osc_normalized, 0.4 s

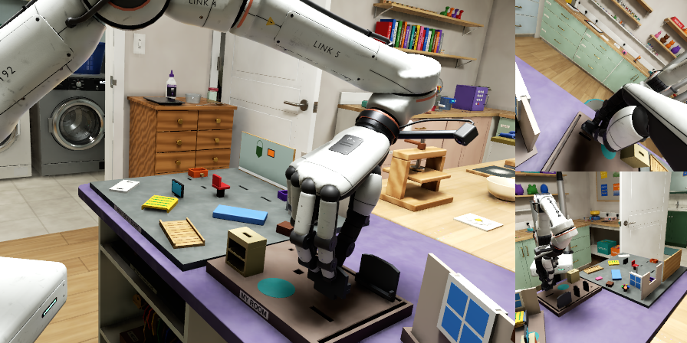R 592 78 102, -4 -3 -100, -77 -63 5, 1, tips 21 54 176, 34 76 178, 9 75 178, -15 61 80, -31 60 72. Base. Camera 473 -488 378, 2 97 -26, 100 1 10

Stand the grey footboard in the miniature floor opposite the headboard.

[0.001, -0.004, -0.112, 0.000, 0.001, -0.004, 1.00, 0.000, 0.000, 0.000, 0.000, 0.000, 0.000, 0.000, 0.000, 0.000, 0.000, 0.000, 0.000, 0.000, 0.000, 0.000, 0.000, 0.000, 0.000]
